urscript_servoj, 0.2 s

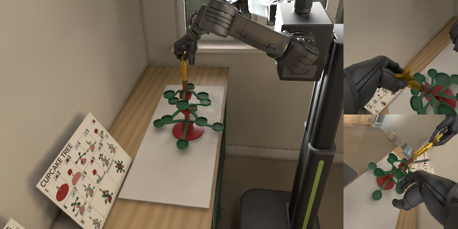R joints 87 59 -96 94 122 -59 -66, 504 -219 294, 4 3 -100, 4 100 3, 27, tips 12 19 104, 20 59 105, 5 59 105, -8 34 56, -18 32 50. L joints 123 20 -115 111 74 -64 90, 508 -2 416, 3 1 -100, -99 11 -3, 5, tips 14 -29 104, 20 -47 105, 6 -46 106, -9 -36 47, -18 -35 43. Torso joints 912. Base. Camera 249 1221 991, 22 -79 -57, -97 -21 -8
servoj([1.5103, 1.0384, -1.6841, 1.6382, 2.1293, -1.0241, -1.1598]) # right
rq_move(168) # right
set_thumb([0.012, 0.019, 0.104]) # right
set_index([0.020, 0.059, 0.105]) # right
set_middle([0.005, 0.059, 0.105]) # right
set_ring([-0.008, 0.034, 0.056]) # right
set_little([-0.018, 0.032, 0.050]) # right
servoj([2.1403, 0.3446, -2.0023, 1.9325, 1.2888, -1.1147, 1.5736]) # left
rq_move(239) # left
set_thumb([0.014, -0.029, 0.104]) # left
set_index([0.020, -0.047, 0.105]) # left
set_middle([0.006, -0.046, 0.106]) # left
set_ring([-0.009, -0.036, 0.047]) # left
set_little([-0.018, -0.035, 0.043]) # left
set_torso([0.912])
set_base([0.000, 0.000, 0.0000])

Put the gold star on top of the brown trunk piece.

servoj([1.5101, 1.0380, -1.6840, 1.6373, 2.1297, -1.0244, -1.1603]) # right
set_index([0.020, 0.060, 0.105]) # right
servoj([2.1111, 0.3331, -2.0188, 1.9346, 1.2486, -1.1114, 1.6104]) # left
rq_move(255) # left
set_thumb([0.015, -0.044, 0.099]) # left
set_index([0.018, -0.040, 0.103]) # left
set_middle([0.005, -0.038, 0.101]) # left
set_base([0.000, 0.000, 0.0001])
